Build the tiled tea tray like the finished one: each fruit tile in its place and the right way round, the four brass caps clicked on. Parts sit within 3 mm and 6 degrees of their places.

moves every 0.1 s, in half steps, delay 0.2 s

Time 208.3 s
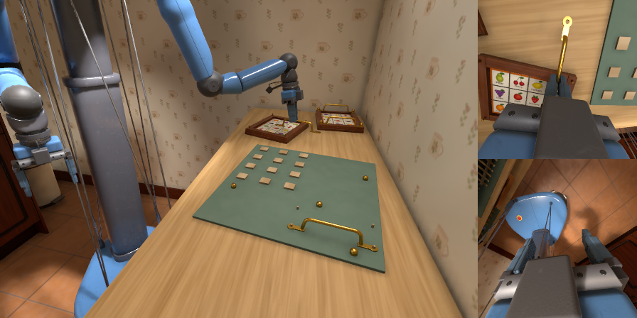C526 R375595404500600500423500437094e321526462 L558585521517598489449499414007e474543498

L504498623500502500500
L503498621500504500500
L502498619
L503502607502502499500
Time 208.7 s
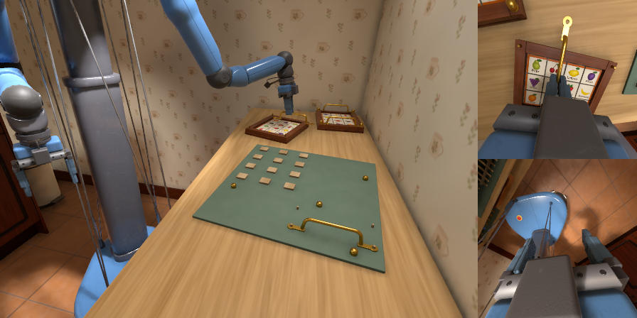C526 R375595404500600500423500437094e321526462 L558585548517598488446499416007e481537510

L501504590502502499500
L502506559502502499500
L501504530
L501502511
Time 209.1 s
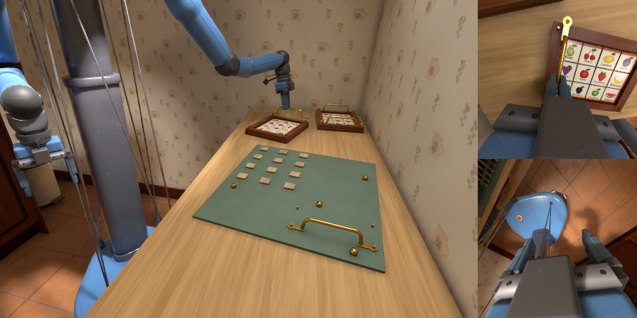C526 R375595404500600500423500437094e321526462 L559586570517598488444499417007e488528524

hold
hold
hold
L500504500
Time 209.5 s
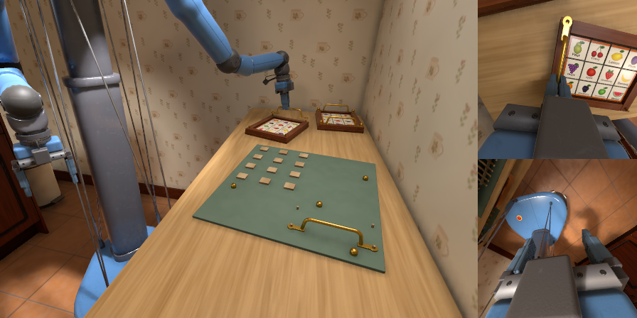C526 R375595404500600500423500437094e321526462 L559587573517598488444500417007e489526527

L500508500
L500512500
L501514497
L499508498
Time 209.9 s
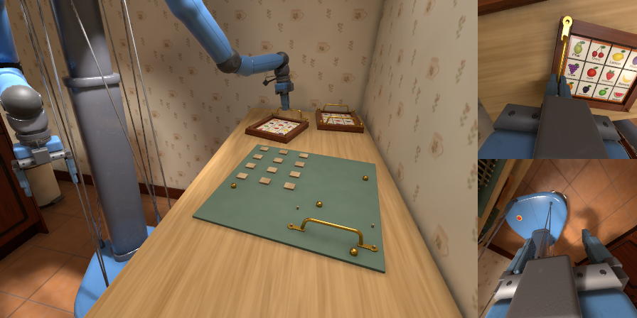C526 R375595404500600500423500437094e321526462 L559589573517598488444500417007e489526527

L499502498
hold
hold
L500504500
L500508500500500500511
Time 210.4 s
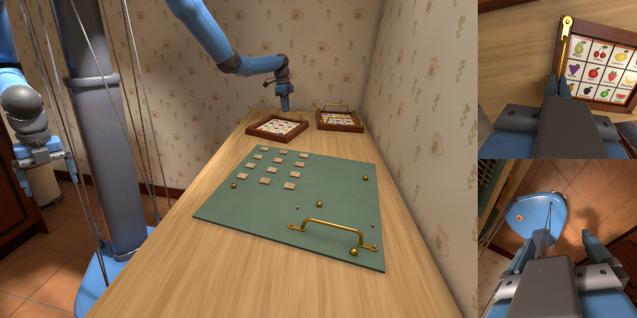C526 R375595404500600500423500437094e321526462 L559590573517598488444500417007e489526527

hold
hold
L500500500
hold
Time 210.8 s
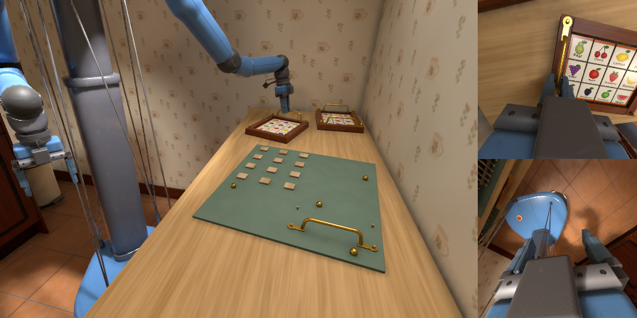C526 R375595404500600500423500437094e321526462 L559591573517598488444500417018e489526527

hold
L500488500
L500474496
L498464483
L497462466
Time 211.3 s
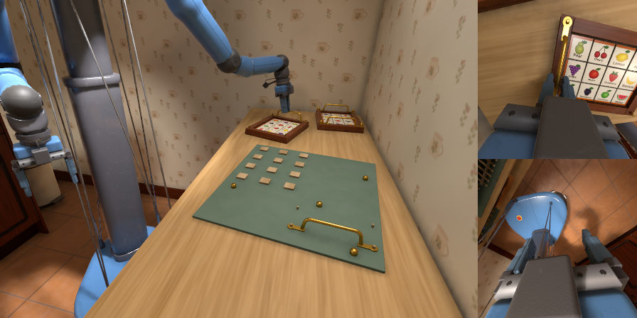C526 R375595404500600500423500437094e321526462 L559591573517598488444500417018e489526527

L496474436500498500500
L496488409500496500503
L495498389
L493500379498498501505
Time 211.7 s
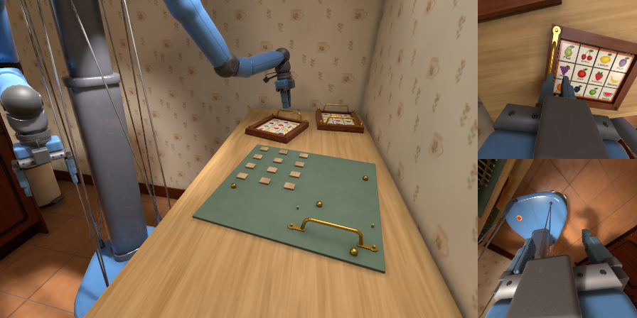C526 R375595404500600500423500437094e320526462 L558583565517598489445500417018e486531521

L491500376498496501500
L492500377
L494500376500498500500
L494500376500496500500
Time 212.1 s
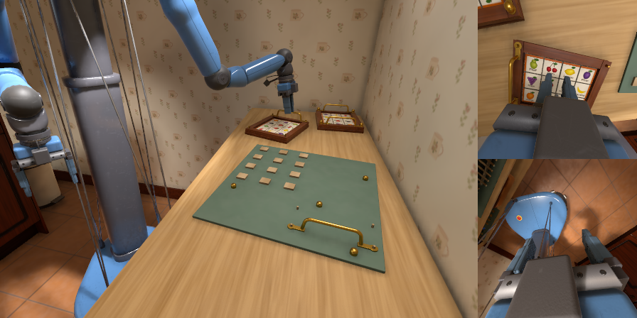C526 R375595404500600500423500437094e320526462 L557583539517598489447500415023e479539506

L494500376
L492500377497498499500
L492502377497496499500
L494502376
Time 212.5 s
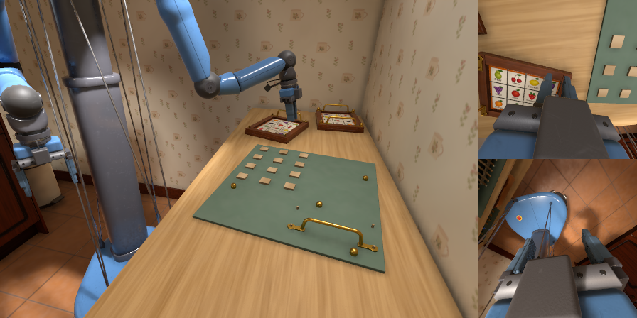C526 R375595404500600500423500437094e320526462 L556583512518598490449501414023e471544495

L494500376498498501500
L494498376498496501500
L494498376
L494500376500498500500
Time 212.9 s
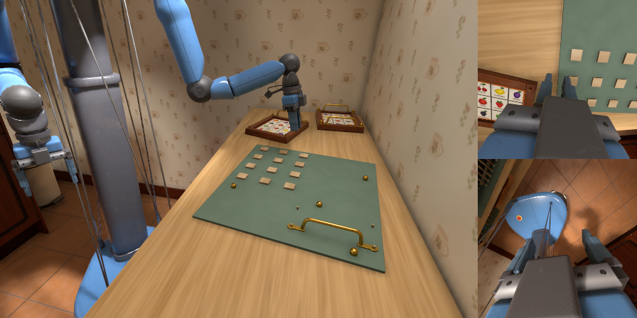C526 R375595404500600500423500437094e320526462 L554583485518598490451500413023e466546488

L494500376500496500500
L494500376
L495500378497498499500
L494500376497496499500
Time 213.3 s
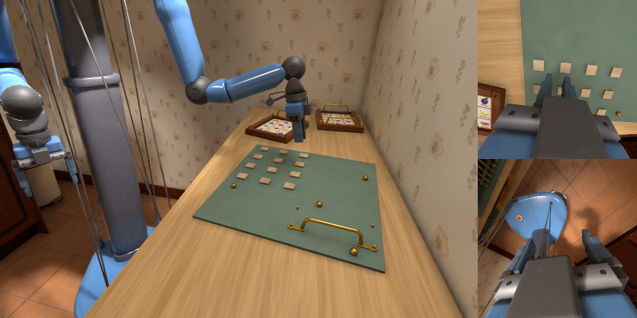C526 R375595404500600500423500437094e320526462 L552583458518598491454501411023e466545481

L494498376
L494498376498498501500
L495500378498496501500
L493500379
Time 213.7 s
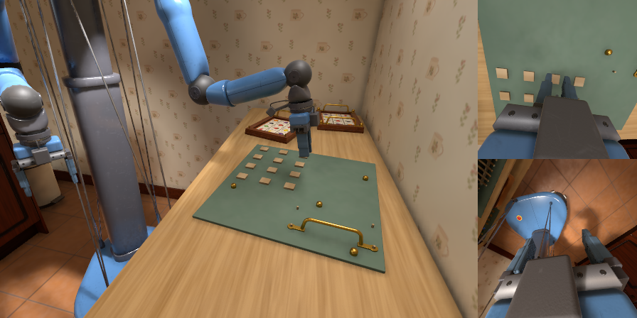C526 R375595404500600500423500437094e320526462 L551583430519598491456500410023e471543472

L492498377500498500500
L494498376500498500500
L494500376498496501500
L494504381
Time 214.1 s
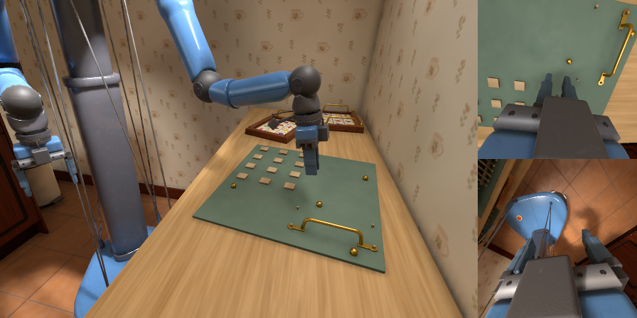C526 R375595404500600500423500437094e320526462 L549583403519598492458500409023e478537459

L494512394499498498500
L495520411499498498500
L498520441
L500516469
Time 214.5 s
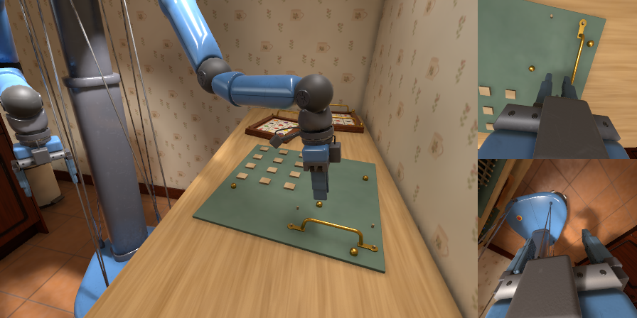C526 R375595404500600500423500437094e320526462 L548585377519598492460501408023e484526442

hold
L502502499
hold
hold
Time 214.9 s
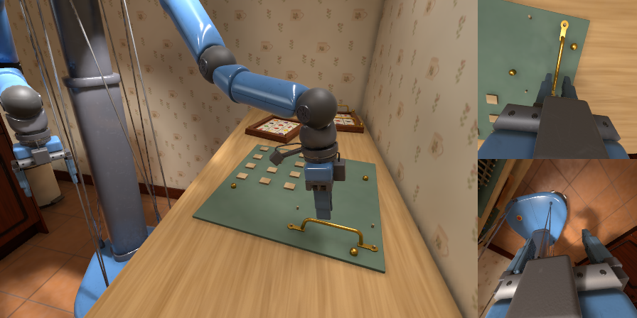C526 R375595404500600500423500437094e320526462 L547588368519598492461500408023e486519435

L503512501
L503524501
L503530501
L503530501
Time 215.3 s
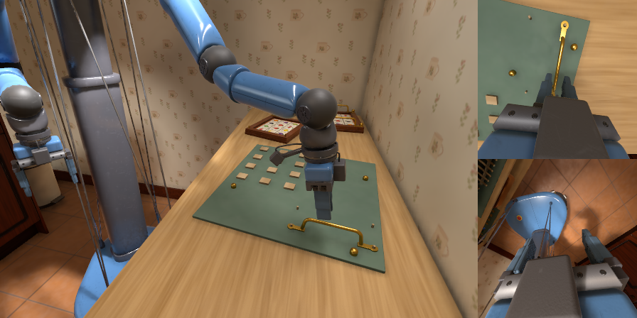C526 R375595404500600500423500437094e321526462 L547589369519598492461500408023e487519435

L503522501
L500512500
hold
L500502500
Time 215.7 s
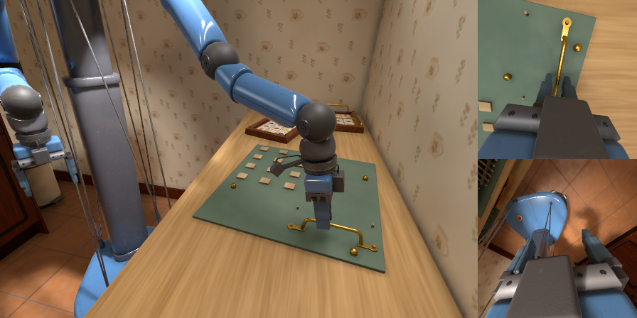C526 R375595404500600500423500437094e321526462 L548595369519598492461500408023e488517433

L500500500500500500477
hold
hold
hold
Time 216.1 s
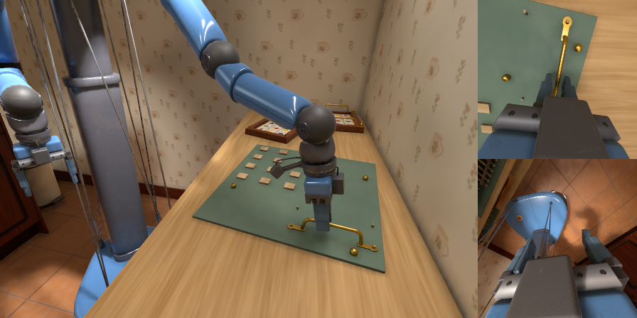C526 R375595404500600500423500437094e321526462 L548596369519598492461500408023e488516433

hold
hold
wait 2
L500488500
L501474502
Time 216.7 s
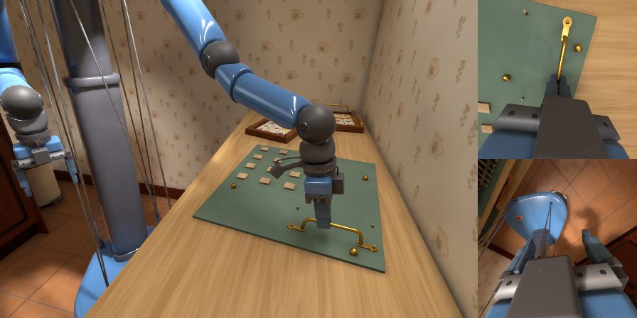C526 R375595404500600500423500437094e321526462 L548596369519598492461500408007e488516433

L498458510
L496448524
L492458553500502500500
L490474580
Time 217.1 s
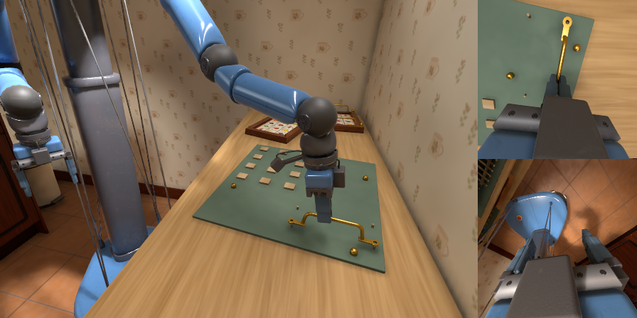C526 R375595404500600500423500437094e321526462 L548591369519598492461500408007e487519435

L487490602500504500500
L484498614
L483502621500504500500
L485502621501504502500
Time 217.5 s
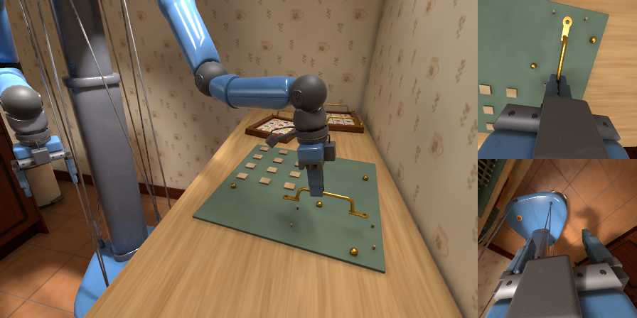C526 R375595404500600500423500437094e321526462 L546584382519598491459500409007e480532449

L484502623503504501500
L484502623502504499500
L485502621502504499500
L485500621500504500500
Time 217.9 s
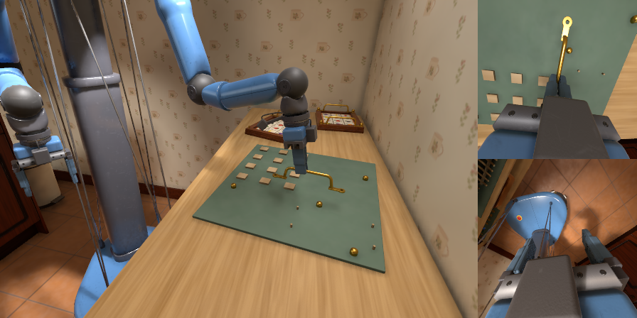C526 R375595404500600500423500437094e321526462 L543584408519598490456499410007e470542466

L485500621500504500500
L484502623503504501500
L483502621503504501500
L485500621502504499500
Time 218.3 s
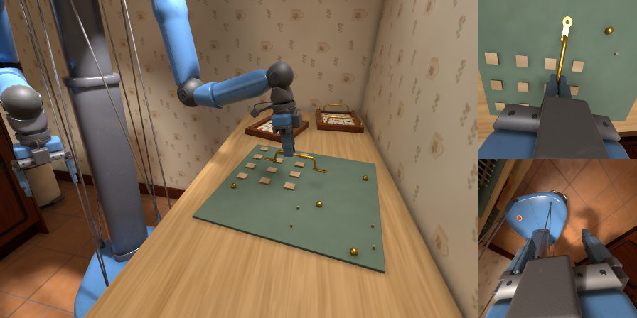C526 R375595404500600500423500437094e321526462 L539584438519598489453499412007e459547480

L485500621500504500500
L485502621500504500500
L485502621502504499500
L486502622502504499500
